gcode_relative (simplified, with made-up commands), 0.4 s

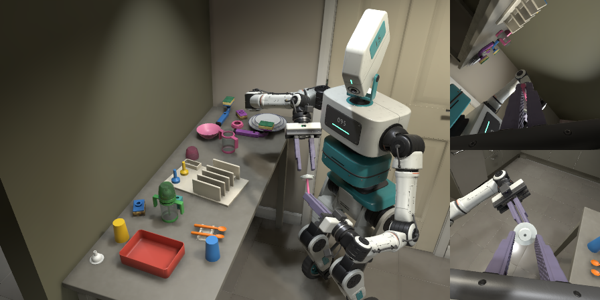R 391 104 278, 33 69 -64, 90 -44 -1, 38. L 428 179 206, 0 -100 9, 87 5 50, 7. Base. Camera 1185 1058 1119, -37 -76 -53, -89 45 -2

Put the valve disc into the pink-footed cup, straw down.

T1 G91 G1 X7.3 Y15.1 Z-13.6
T2 G91 G1 X0.0 Y0.0 Z0.0 A0.0 B0.0 C0.0 S0.0
